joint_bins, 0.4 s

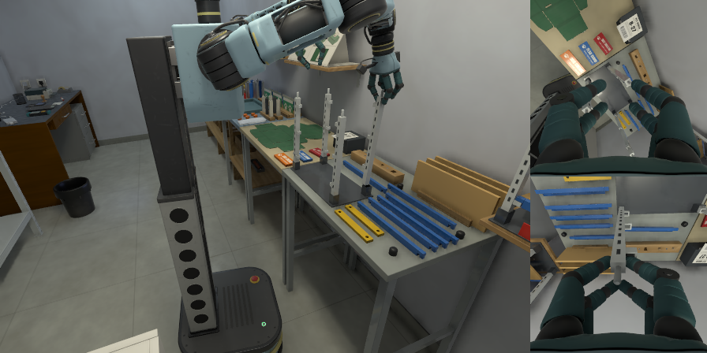R joints 114 16 -112 77 -76 73 138, 576 -53 1144, 25 0 -97, -15 99 -4, 12, tips 19 -14 131, 19 14 130, -19 6 127, -19 -6 128. L joints 116 71 -92 119 -85 94 28, 452 280 1221, 31 -1 -95, 89 -34 29, 32, tips 19 24 131, 19 -24 131, -19 -24 131, -19 23 131. Torso joints 802. Base. Camera 37 -861 1350, 15 87 -47, 98 -19 -3

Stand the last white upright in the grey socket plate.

124 127 127 124 127 126 124 1 128 128 128 128 128 129 128 128 128 128 128 128 128 128 128 128 128 128 128 73 128 128 128 128 128 128 128 128 128 128 128 128 128 128 128 128
